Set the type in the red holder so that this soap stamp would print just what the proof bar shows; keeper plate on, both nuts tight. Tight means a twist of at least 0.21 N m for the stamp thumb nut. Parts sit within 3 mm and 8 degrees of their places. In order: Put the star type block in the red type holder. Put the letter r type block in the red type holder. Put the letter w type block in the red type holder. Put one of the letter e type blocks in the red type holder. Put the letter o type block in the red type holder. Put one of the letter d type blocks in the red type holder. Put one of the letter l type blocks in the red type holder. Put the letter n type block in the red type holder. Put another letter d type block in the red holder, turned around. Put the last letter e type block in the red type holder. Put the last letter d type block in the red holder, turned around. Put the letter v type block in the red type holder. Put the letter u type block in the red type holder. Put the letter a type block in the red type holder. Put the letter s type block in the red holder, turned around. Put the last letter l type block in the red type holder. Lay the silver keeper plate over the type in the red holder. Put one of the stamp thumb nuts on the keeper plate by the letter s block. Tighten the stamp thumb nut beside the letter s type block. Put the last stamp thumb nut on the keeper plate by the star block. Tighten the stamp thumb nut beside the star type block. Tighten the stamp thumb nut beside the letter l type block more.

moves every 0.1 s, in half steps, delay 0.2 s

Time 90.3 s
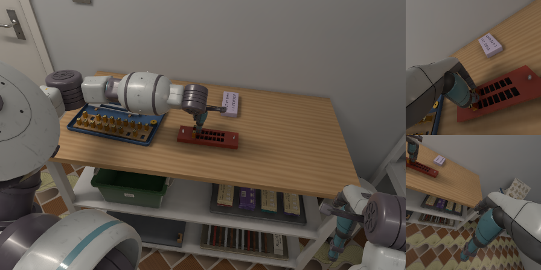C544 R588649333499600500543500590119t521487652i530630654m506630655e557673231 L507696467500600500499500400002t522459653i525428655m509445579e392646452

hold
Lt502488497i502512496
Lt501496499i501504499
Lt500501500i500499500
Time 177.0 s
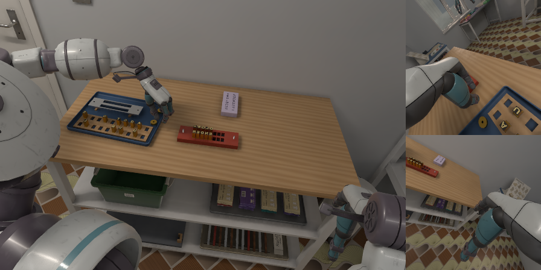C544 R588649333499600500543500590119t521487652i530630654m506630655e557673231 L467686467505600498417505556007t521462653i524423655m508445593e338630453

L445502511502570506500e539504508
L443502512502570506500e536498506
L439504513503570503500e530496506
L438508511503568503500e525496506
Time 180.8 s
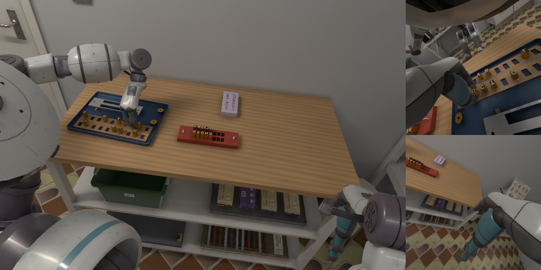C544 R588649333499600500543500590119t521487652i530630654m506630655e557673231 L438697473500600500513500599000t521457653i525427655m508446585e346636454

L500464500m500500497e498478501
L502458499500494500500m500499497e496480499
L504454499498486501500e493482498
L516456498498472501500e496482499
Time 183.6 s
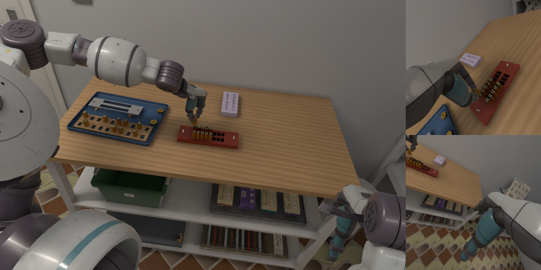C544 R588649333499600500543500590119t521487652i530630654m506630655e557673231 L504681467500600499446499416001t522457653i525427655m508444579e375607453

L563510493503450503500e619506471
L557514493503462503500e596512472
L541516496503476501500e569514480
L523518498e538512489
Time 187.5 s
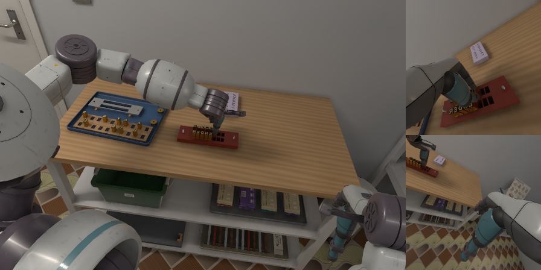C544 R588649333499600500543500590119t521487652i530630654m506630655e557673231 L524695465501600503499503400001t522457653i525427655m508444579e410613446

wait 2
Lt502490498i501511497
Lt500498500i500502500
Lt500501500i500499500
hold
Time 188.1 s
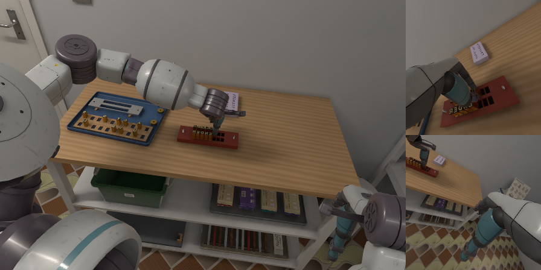C544 R588649333499600500543500590119t521487652i530630654m506630655e557673231 L524695465501600503499503400002t522458653i525427655m508444579e411613446

Lt500500499i500499499
Lt500501500
Li500498500
Lt501501500
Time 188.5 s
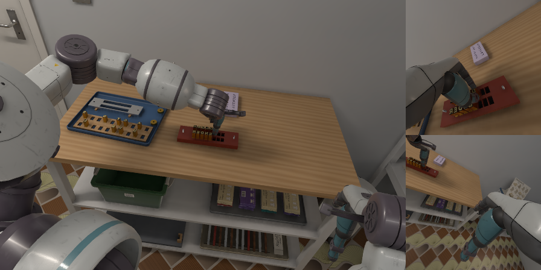C544 R588649333499600500543500590119t521487652i530630654m506630655e557673231 L524695465501600503499503400005t522459653i525425655m508444579e411613446

L500498500i500499500
L500492500t500501500m500501503
L500482500i499500500m500502508
L500474500i499499500m500502509
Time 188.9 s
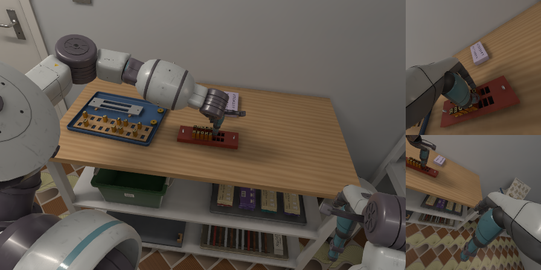C544 R588649333499600500543500590119t521487652i530630654m506630655e557673231 L524695465501600503499503400006t523460653i525423655m508444579e410613446

L496470499t499501500m500500507
L485470499m500499505
L466472499m500500503
L438478499m500500503e440474515
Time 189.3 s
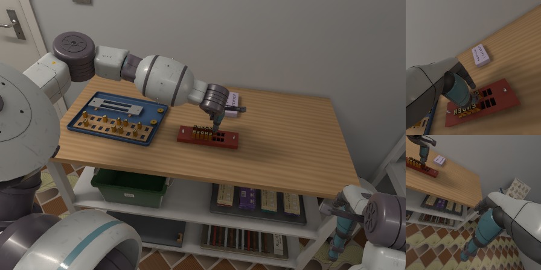C544 R588649333499600500543500590119t521487652i530630654m506630655e557673231 L523690465501600503499503400007t522461653i524422655m509446588e410611446

L415486498500502500500m500500502e418476520
L397494498498504501500m500500502e402480522
L391498498e397484520
L389500497497504503500
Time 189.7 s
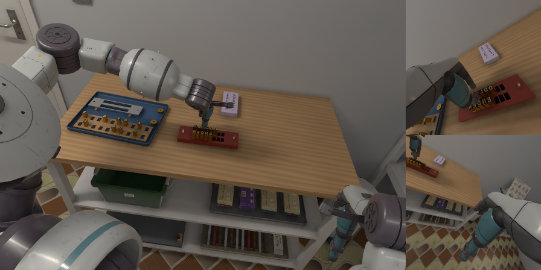C544 R588649333499600500543500590119t521487652i530630654m506630655e557673232 L510686465502600504498504400007t522461653i524422655m509446592e398607449

L391500496
L391502496497504503500e388494508
L391500498498504501500e386492502
L389500497498504501500e384492496
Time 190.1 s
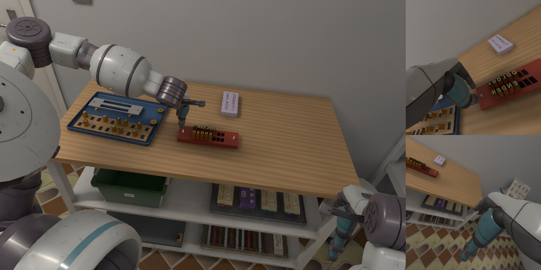C544 R588649333499600500543500590119t521487652i530630654m506630655e557673232 L488686464501600503495503400007t521461653i524422655m509446592e377605453

L389500497496504501500e387498491
L389502497497504503500e387504487
L391500498499504503500e383508482
L391502496499504503500e383508475
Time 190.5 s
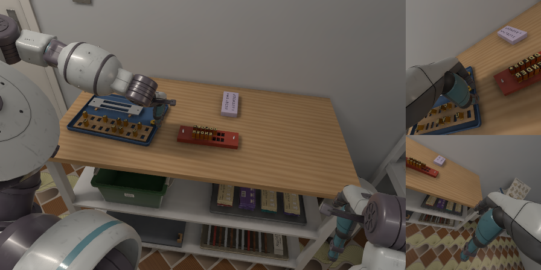C544 R588649333499600500543500590119t521487652i530630654m506630655e557673231 L465686464501600502492502400007t521461653i524422655m509446592e353603452

L391504496496504501500e385512468
L393506497496504501500e387516463
L402514499e396518463
L418522497e414520467
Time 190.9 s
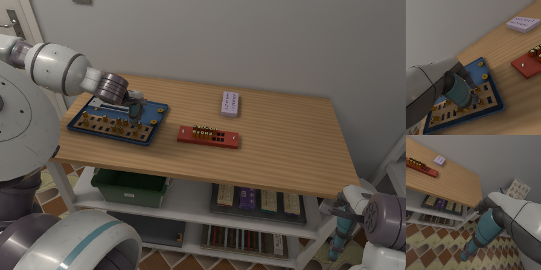C544 R588649333499600500543500590119t521487652i530630654m506630655e557673231 L443686463501600501489501401007t521461653i524422655m509446592e329605447

L444526498e445520477
L472528499e473516490
L492522501501502502500
L500512500
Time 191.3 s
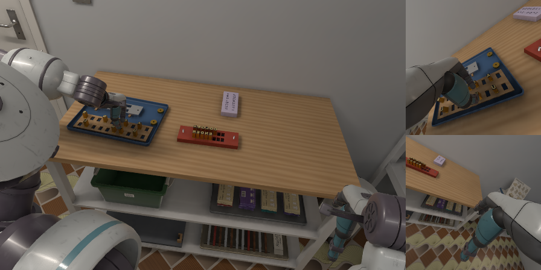C544 R588649333499600500543500590119t521487652i530630654m506630655e557673231 L428690463500600500488500401007t521461653i524422655m509446592e311610441

L500504500500500500500
hold
hold
L501508502t500504500i499496500
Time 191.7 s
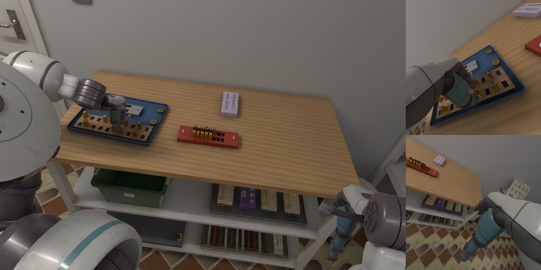C544 R588649333499600500543500590119t521487652i530630654m506630655e557673231 L427693463500600500488500401007t521461653i524422655m509446592e311611441

L499518503
L499524503i499497500
L498524501
L500516500
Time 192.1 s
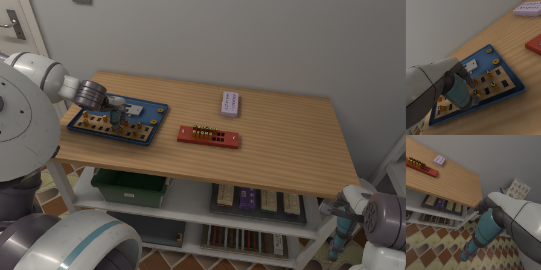C544 R588649333499600500543500590119t521487652i530630654m506630655e557673231 L427695463500600500488500401012t521465653i523419655m509446593e311612441

hold
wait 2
Lt500497500i500503500
Lt500495500i500504500
Li500504500
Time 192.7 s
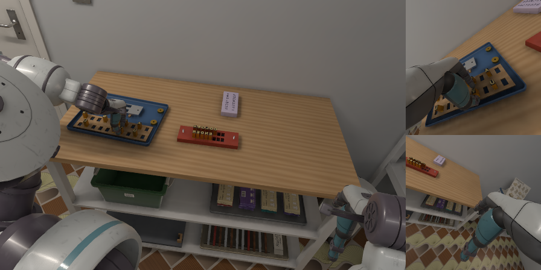C544 R588649333499600500543500590119t521487652i530630654m506630655e557673231 L427698463500600500488500401013t521465653i523419655m509446593e311614441

Lt500496500i501504500
Lt500497500i501504500
Lt500497500i501504500
Lt500497500i500502500
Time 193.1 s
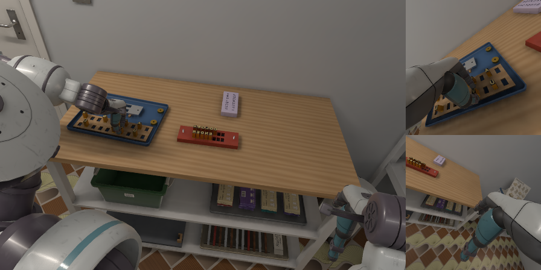C544 R588649333499600500543500590119t521487652i530630654m506630655e557673231 L427698463500600500488500401006t521460653i524423655m509446593e311614441

Lt500498499i500503499
Lt501492498i501509497m500500497
Lt501486496i502516495m500501496
L500496500t502484495i503516495
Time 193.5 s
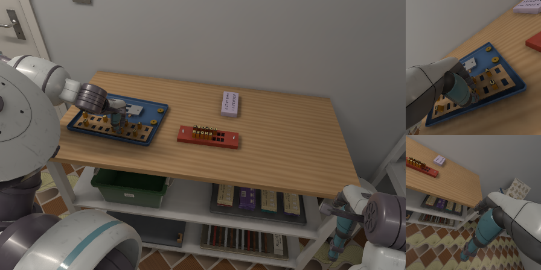C544 R588649333499600500543500590119t521487652i530630654m506630655e557673231 L427698463500600500488500401003t522458653i524425655m509446593e311614441

L500492500t502483495i503516495m500500496
L500486500m500500496
L500478500i502517494m500500496e499482496
L500470500m500500496e496480495
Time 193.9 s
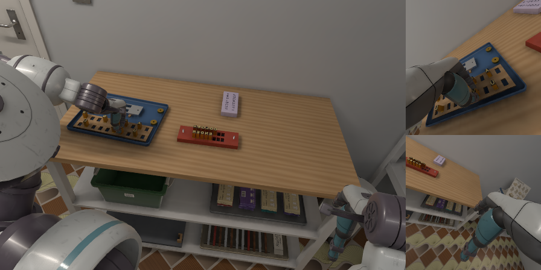C544 R588649333499600500543500590119t521487652i530630654m506630655e557673231 L427697463500600500488500401000t522457653i525427655m509446588e311614441

L500464500
L502460499m500500496
L508452499
L528454496m500499497
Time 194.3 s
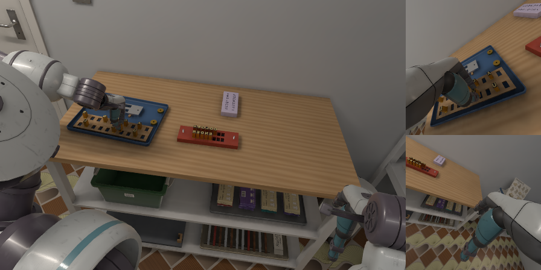C544 R588649333499600500543500590119t521487652i530630654m506630655e557673231 L427692463500600500488500401000t522457653i524427655m509446583e310611440

L557462495503498501500e559466524
L587474495e597464536
L606488492504496501500e618472541
L612496492504496499500e626484538
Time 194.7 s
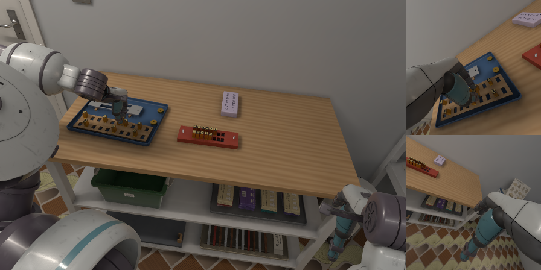C544 R587649333500600500543500590119t521487652i530630654m506630655e557673231 L432683463500600501488501401001t522457653i524427655m509445580e315606442

L611500490506496498500e626486532
L611498490506496498500e623486524
L611500490506496498500e627494519
L614500492506498500500e624498514
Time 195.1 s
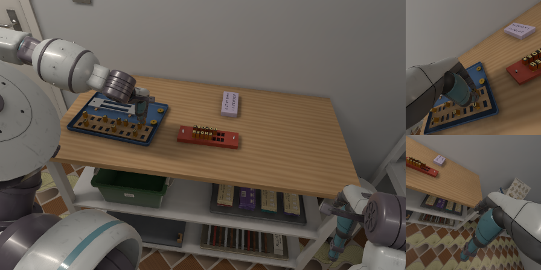C544 R588649333499600500543500590119t521487652i530630654m506630655e557673231 L455681461500600504491504400001t522457653i524427655m509445579e340601449

L614500492506498498500e621498506
L611502490506496498500e619502500
L611500490506496498500e619504494
L611498490508496497500e615504489
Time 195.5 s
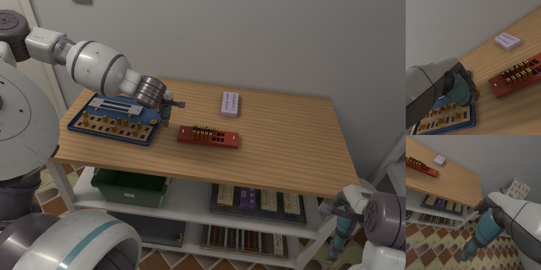C544 R588649333499600500543500590119t521487652i530630654m506630655e557673231 L478681459501600507493507400001t522457653i524427655m509445579e365600452

L611498490e611506484
L609500491506498498500e607506479
L604504493506498498500e602512477
L591508493e588516478
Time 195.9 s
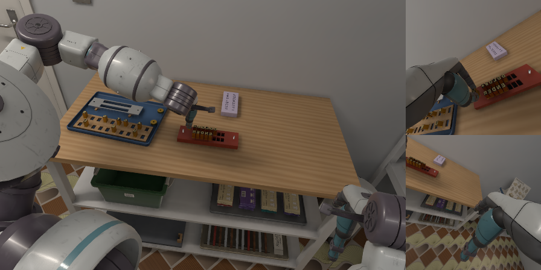C544 R588649333499600500543500590119t521487652i530630654m506630655e557673231 L500681457501599511496511401001t522457653i524427655m509445579e389601450

L575510495504498499500e573514478
L550516497
L525520498
L509516501
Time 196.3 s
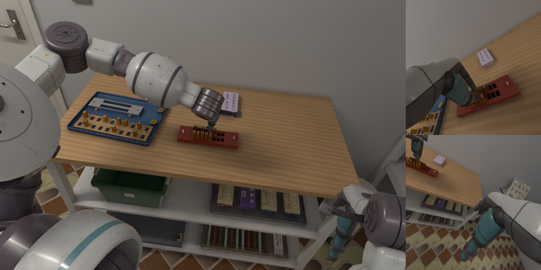C544 R588649333499600500543500590119t521487652i530630654m506630655e557673231 L520682456501599513498513401001t522457653i524427655m509445579e408604445

hold
hold
hold
hold
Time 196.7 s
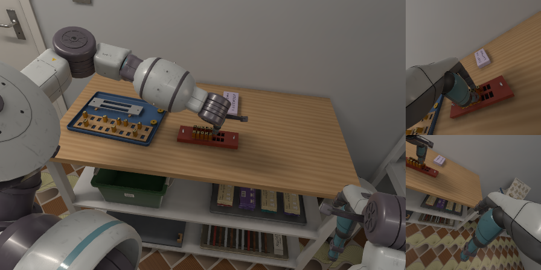C544 R588649333499600500543500590119t521487652i530630654m506630655e557673231 L523686456501599514498514401001t522457653i524427655m509445579e412606444

L500502500
L501506502500498500500
L501510502
L501512502
L500512500
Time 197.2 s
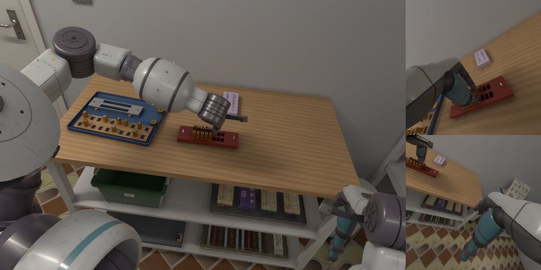C544 R588649333499600500543500590119t521487652i530630654m506630655e557673231 L523686456501599514498514401001t522457653i524427655m509445579e412607444

L500512500
L499512498
L498512501
L500512500
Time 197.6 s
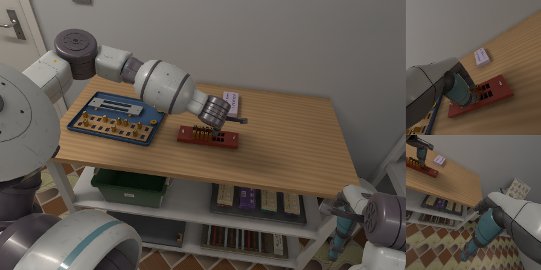C544 R588649333499600500543500590119t521487652i530630654m506630655e557673231 L523688456501599514499514401001t522457653i524427655m509445579e412608444

L500512500
L500512500e506500498
L500510500
L500510500
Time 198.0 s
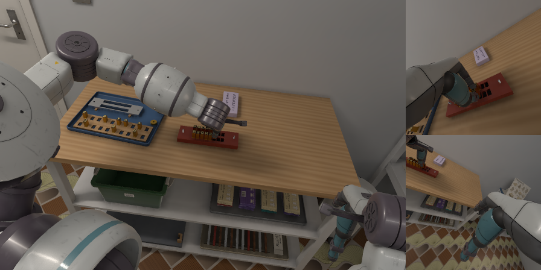C544 R588649333499600500543500590119t521487652i530630654m506630655e557673231 L523691456501599514499514401001t522457653i524427655m509445579e413610444

L500510500
L500512500
L500512500
L500510500
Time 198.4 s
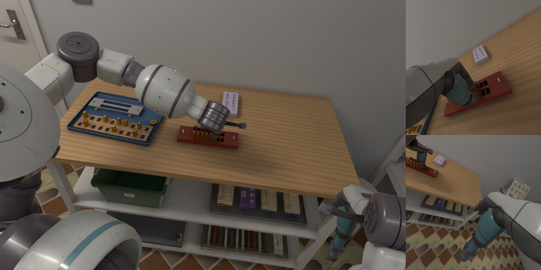C544 R588649333499600500543500590119t521487652i530630654m506630655e557673231 L523693456501599514499514401001t522457653i524427655m509445579e413610444

hold
hold
hold
Lt500492498i501509498
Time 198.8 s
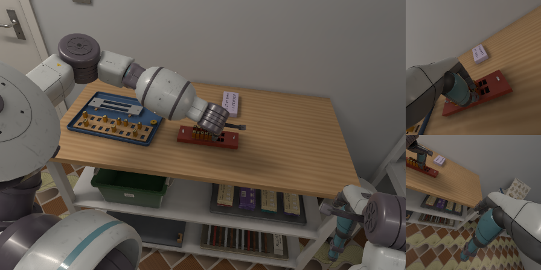C544 R588649333499600500543500590119t521487652i530630654m506630655e557673231 L523695456501599514499514401001t522457653i524427655m509445579e413612444

Lt499500500i500501500
Lt500501500i500499500
hold
Lt501501500i500499500
Li500499500
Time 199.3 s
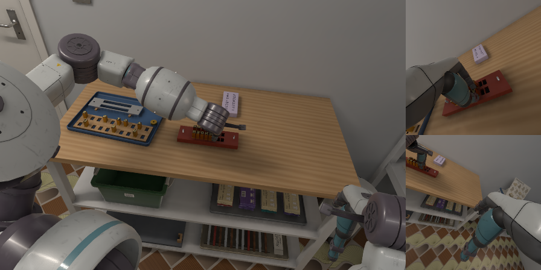C544 R588649333499600500543500590119t521487652i530630654m506630655e557673231 L523695456501599514499514401003t521459653i524425655m509445579e413611444

Lt501502500i500498500
hold
Li500498499
hold
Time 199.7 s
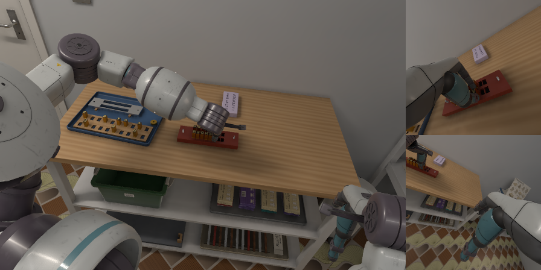C544 R588649333499600500543500590119t521487652i530630654m506630655e557673231 L523695456501599514499514401005t522460653i524424655m509445579e413611444

L500496500
L500490500i499499500
L500482500
L500474500i500500501
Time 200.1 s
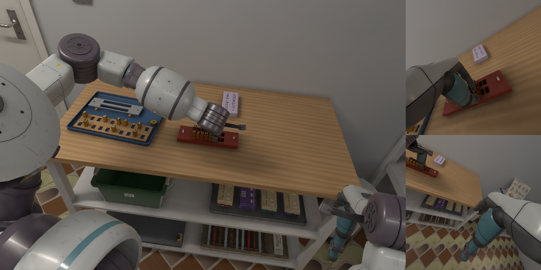C544 R588649333499600500543500590119t521487652i530630654m506630655e557673231 L523695456501599514499514401007t522461653i524422654m509445579e413611444

L494470500i500501501e492480501
L484468502t499500500m500500502e484474502
L461472503i500501500m500501509e461472510
L435482502498502501500m500499507
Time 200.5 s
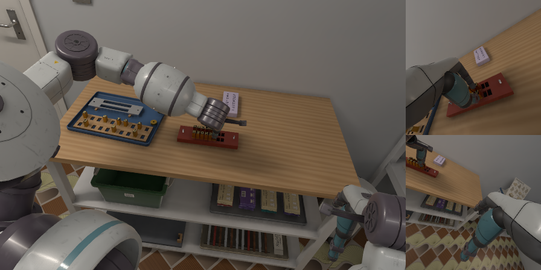C544 R588649333499600500543500590119t521487652i530630654m506630655e557673231 L523689456501599514499514401007t522461653i523422655m509445579e412609444

L414490503496504499500t500501500m500500504
L402494505494504500500i500499500m500500503e403490526
L396496507494504500500m500500503e397486521
L396498505492504503500e396490518
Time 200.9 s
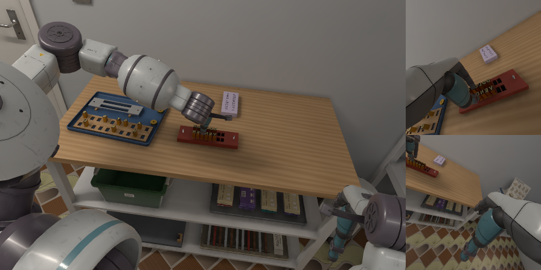C544 R588649333499600500543500590119t521487652i530630654m506630655e556673231 L509686456502599513497513401007t521461653i524423655m509445587e401605448

L396498505492504503500m500500503e395494514
L396502505492504503500m500500503e389494510
L396500505492504503500e389498505
L394502506492504503500m500500502e386500500
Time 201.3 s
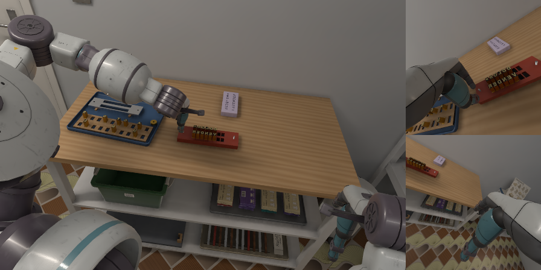C544 R588649333499600500543500590119t521487652i530630654m506630655e557673231 L488685458502600508494509401008t521462653i524422655m509446590e379603452

L396498507494506502500e385498494
L396502505492506503500e383500488
L398504504492504503500e388506484
L398508504494502502500e387514480
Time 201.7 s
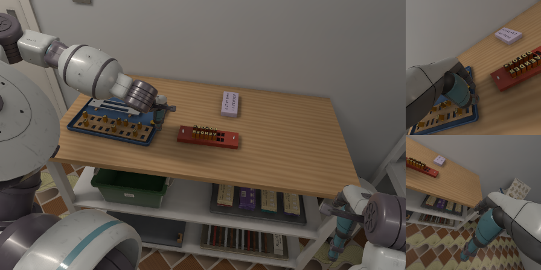C544 R588649333499600500543500590119t521487652i530630654m506630655e557673231 L466686459501600504490504401008t521462653i524422655m509446593e356603452

L408516505496502501500e403516479
L427526504496502501500e426518482
L455528503
L479528501
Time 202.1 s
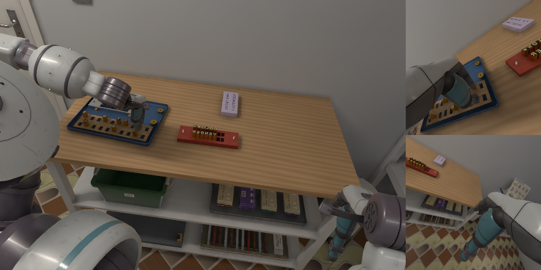C544 R588649333499600500543500590119t521487652i530630654m506630655e557673231 L446688460500600501488501401008t521462653i524422655m509446593e333605449

L496518499
L500510500
L500502500
hold
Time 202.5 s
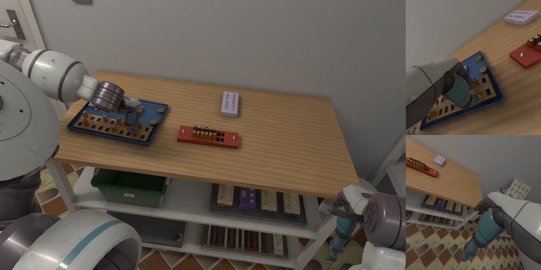C544 R588649333499600500543500590119t521487652i530630654m506630655e557673231 L442693460500600500488500401008t521462653i524422655m509446593e327608447

hold
L500510500t500503500i499497500
L502520499
L500524500t500503500
L501522502
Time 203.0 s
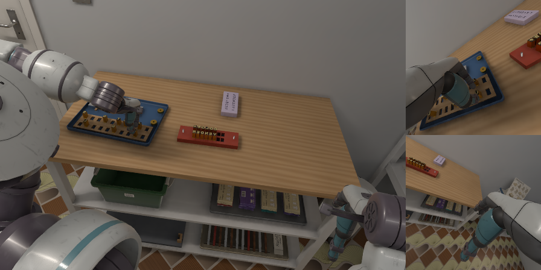C544 R588649333499600500543500590119t521487652i530630654m506630655e557673231 L442693460500600500488500401008t521462653i523421655m509446593e327609447

L500514500
L500506500
hold
L500500500
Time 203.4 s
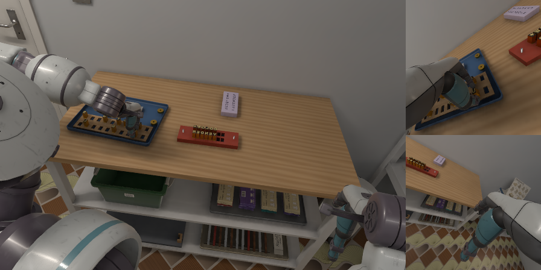C544 R588649333499600500543500590119t521487652i530630654m506630655e557673231 L442698460500600500488500401012t521465653i523419655m509446593e328611448

Lt500498500i500503500
Lt500495500i501506500
Lt500495500i501506500
Lt500495500i501506500
Lt500496500i501506500
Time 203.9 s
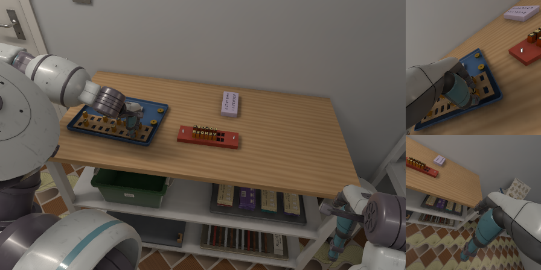C544 R588649333499600500543500590119t521487652i530630654m506630655e557673231 L442698460500600500488500401008t521462653i523423655m509446593e328611448

Lt500496500i500502500
Lt500497499i500505498
Lt501491497i502511496m500500497
Lt502485495i503518494m500501496
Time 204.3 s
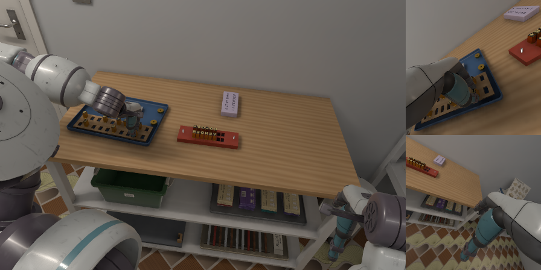C544 R588649333499600500543500590119t521487652i530630654m506630655e557673231 L442698460500600500488500401003t521459654i524426656m509446593e328611448

Lt502483495i503518494
Lt502483495m500500496
L500494500m500500496
L500488500m500500496e501488497
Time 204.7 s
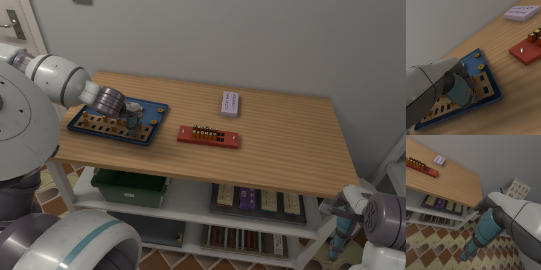C544 R588649333499600500543500590119t521487652i530630654m506630655e557673231 L442698460500600500488500401001t521458653i524428655m509446589e328611448

L500480500m500500496e499484496
L499476498e494484496
L499468498m500500496e496484495
L500462500e492480494
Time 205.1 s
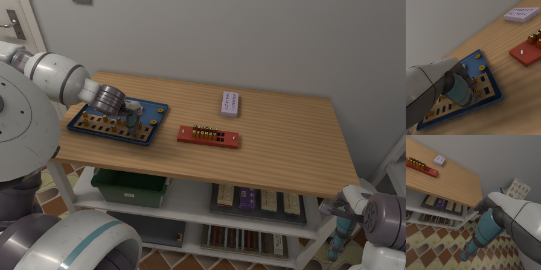C544 R588649333499600500543500590119t521487652i530630654m506630655e557673231 L442695460500600500488500401001t521458653i524428655m509446584e328609448

L506454500m500500497e496476495
L515452501e508474497
L546456503m500499498e539472508
L574468506500498500500e576478518
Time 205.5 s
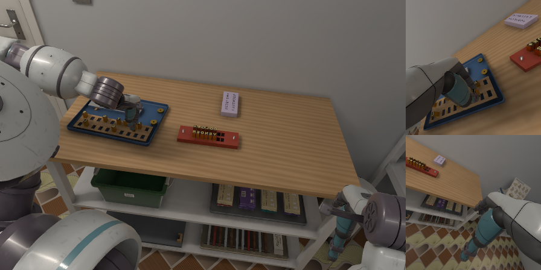C544 R588649333499600500543500590119t521487652i530630654m506630655e557673231 L443687460500600500488500401001t521458653i524428655m509446580e327606447

L599482505e604480523
L611490508500496500500e618488522
L615498506500496500500e623494518
L615500506500496500500e621498512
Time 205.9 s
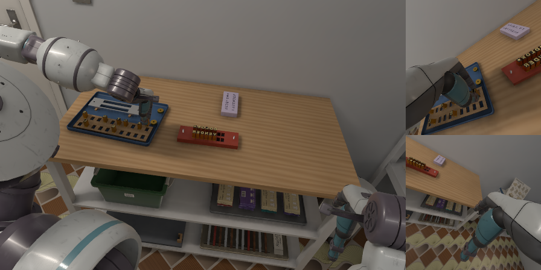C544 R588649333499600500543500590119t521487652i530630654m506630655e557673231 L458681461500600500489500401002t521458653i524428655m509445579e340601449

L615498506502496499500e617502507
L613498507502496499500e617504501
L613500507501496497500e613506496
L615500506501496497500e613504490
